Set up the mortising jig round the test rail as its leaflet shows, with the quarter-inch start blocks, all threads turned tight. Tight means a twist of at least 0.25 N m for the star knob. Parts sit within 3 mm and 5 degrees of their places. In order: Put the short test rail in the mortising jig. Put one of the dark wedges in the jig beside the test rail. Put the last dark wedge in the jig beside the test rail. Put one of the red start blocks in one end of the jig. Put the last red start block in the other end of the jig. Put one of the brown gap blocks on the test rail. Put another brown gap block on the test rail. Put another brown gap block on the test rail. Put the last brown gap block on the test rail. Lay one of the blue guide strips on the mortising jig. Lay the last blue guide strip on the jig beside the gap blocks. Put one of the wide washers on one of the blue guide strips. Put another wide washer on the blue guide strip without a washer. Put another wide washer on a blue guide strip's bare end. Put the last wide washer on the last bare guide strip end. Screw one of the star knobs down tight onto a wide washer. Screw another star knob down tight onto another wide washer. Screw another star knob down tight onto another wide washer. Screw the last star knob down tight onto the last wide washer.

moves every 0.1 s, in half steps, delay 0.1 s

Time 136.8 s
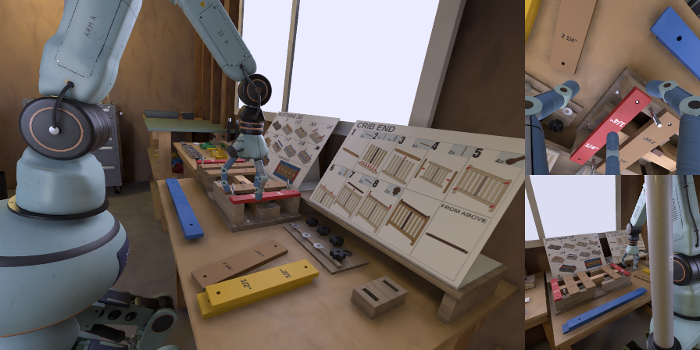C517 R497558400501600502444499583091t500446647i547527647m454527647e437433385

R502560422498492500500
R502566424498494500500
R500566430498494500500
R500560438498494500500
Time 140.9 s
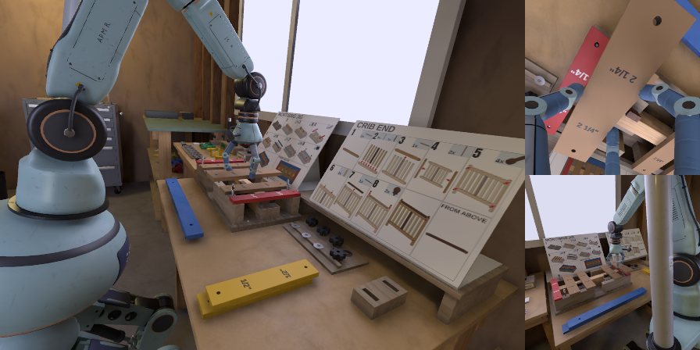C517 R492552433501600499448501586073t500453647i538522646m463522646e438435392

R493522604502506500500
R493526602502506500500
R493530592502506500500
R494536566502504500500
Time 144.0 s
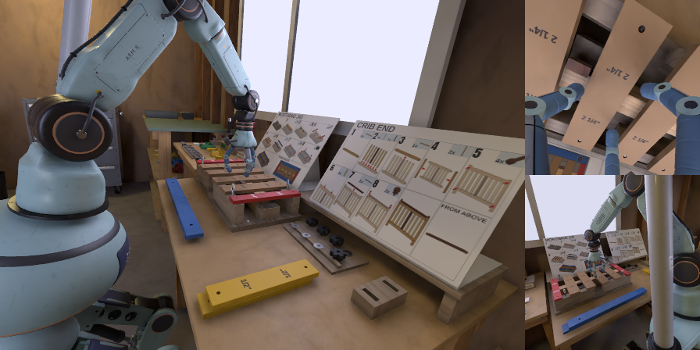C517 R488561465501600500461501592077t500453647i540523647m459523646e446446411

R463498481500534502500t500502500i497499500m503499500
R463500481500534502500t500506499i493496499m507496499
R462500483500536500500t500499501i502502501m498502501
R462500483500536500500t500498500
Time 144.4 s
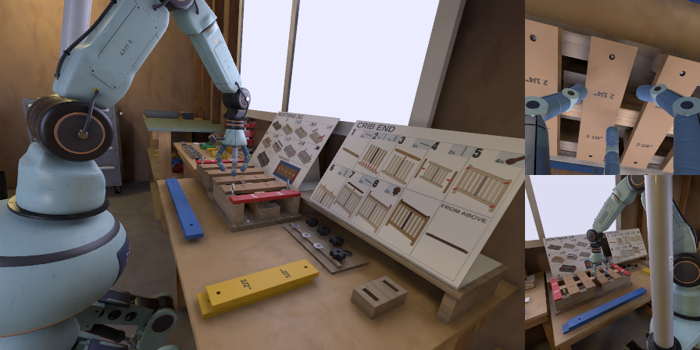C517 R479560461501600500487500599066t500458646i535520646m465520646e442442407

R463500481500534502500
R461500481500534502500t500499500i502501500m498501500
R461500481500534500500
R463500481500534500500
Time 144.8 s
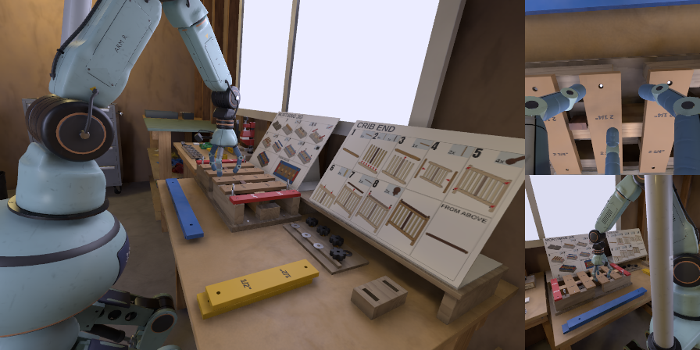C517 R470560457500600500514500599073t500455646i538523647m461522647e438439404

R463500481500534500500
R463500481500536500500
R461500481500536502500
R462500483500534502500
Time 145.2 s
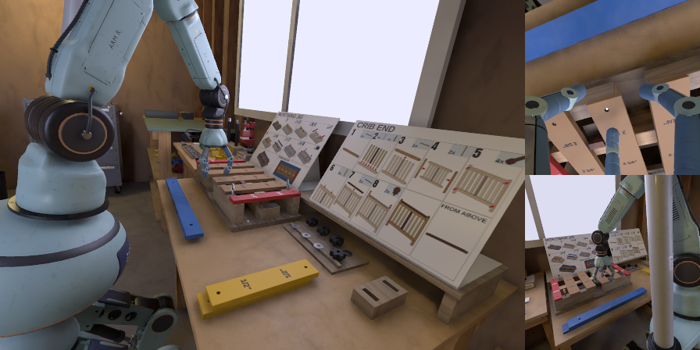C517 R462560453501600500540500592074t500455647i539523647m461523647e434436400

R462500483500534500500
R463502481500534500500
R461508481500534500500
R463518481500536500500
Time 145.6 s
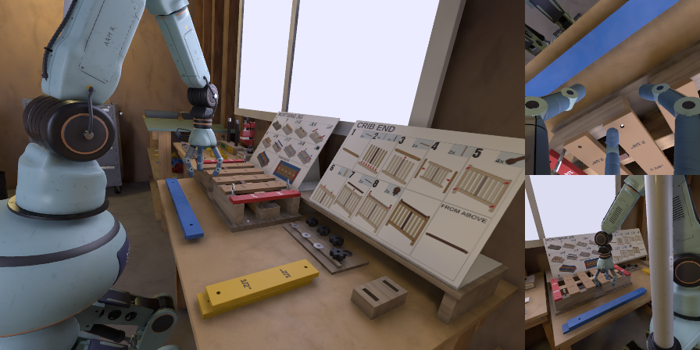C517 R452561449501600500565499576074t500455647i539523647m461523647e430433396

R462534483502536500500
R460550483502534502500
R462558483500532502500
R466558483500530500500
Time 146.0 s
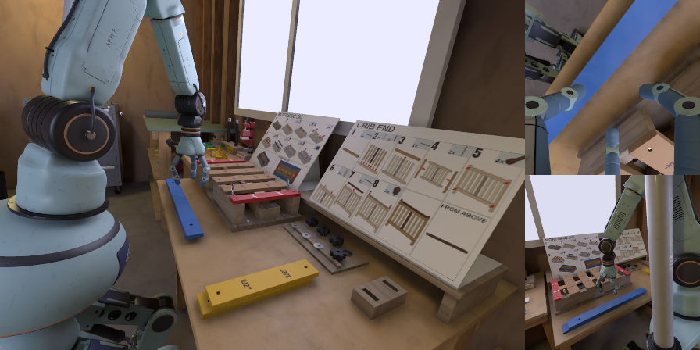C517 R445570445500600501581499558074t500455647i539523647m461523647e431434398

R474546487500524500500
R484528492500516500500
R494512496
hold
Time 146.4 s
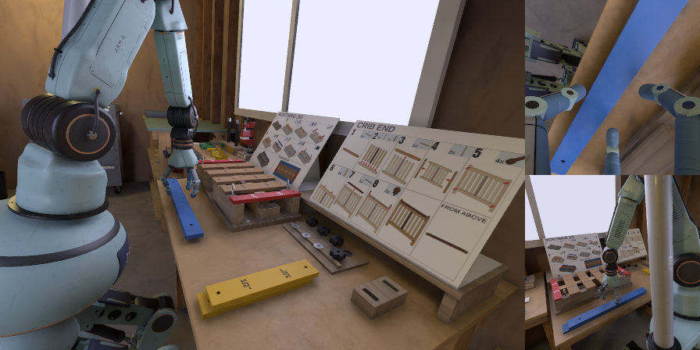C517 R440578443501600500589499545074t500455647i539523647m461523647e433437405

hold
hold
R500514500
R500528502
R502532502
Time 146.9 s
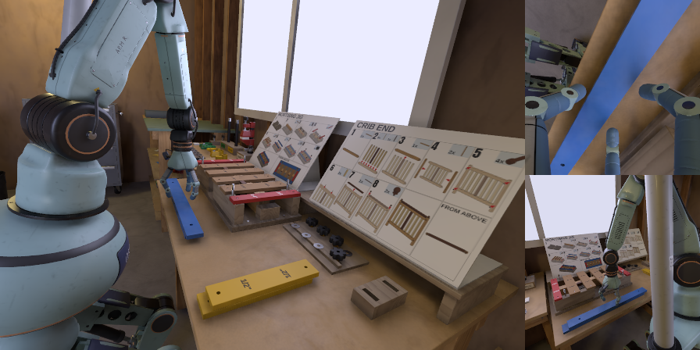C517 R440581443501600500589499545074t500455647i539523647m461523647e433438407

R502526500
R500516500
hold
hold
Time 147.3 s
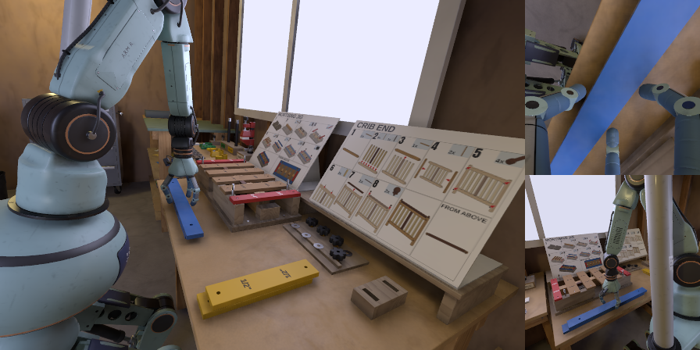C517 R440585443501600500589499545074t500455647i539523647m461523647e436442412

Rt500506500i495497500m505497500
Rt500512500i490494500m510494500
Rt500512500i489494500m511494500
Rt500501500i493496500m507496500
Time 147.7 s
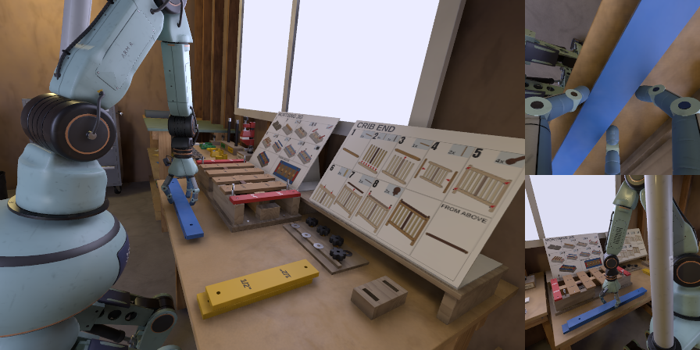C517 R440585443501600500589499545060t500462647i533519647m467519647e436442412

Rt500502499i498498499m502498499
Rt500506498i496495498m504496498
R500496500t500508498i497496498m503496498
R502474500t500511498i495494498m505494498
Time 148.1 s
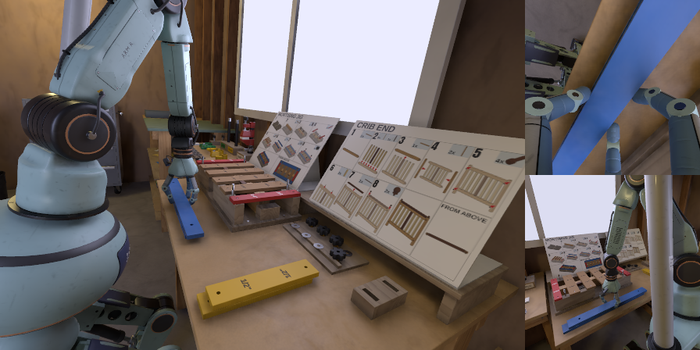C517 R440585443501600500589499545055t500462647i529518647m471518646e436442412

R504450502
R514432508t500509498i496494498
R524424515m503493499
R533418521
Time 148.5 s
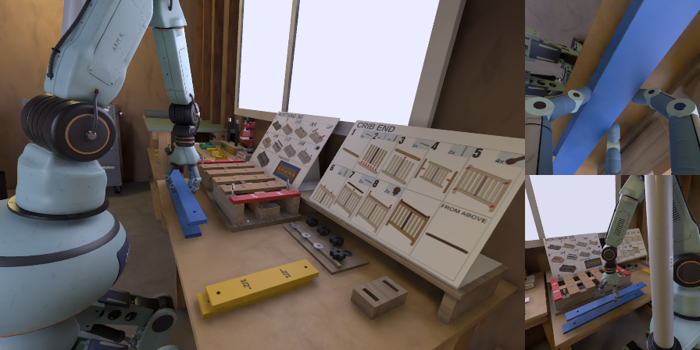C517 R443574444501600501589499545054t500462647i529518646m471518646e432436404

R543410527
R555420536i498493499
R569432544
R580454552
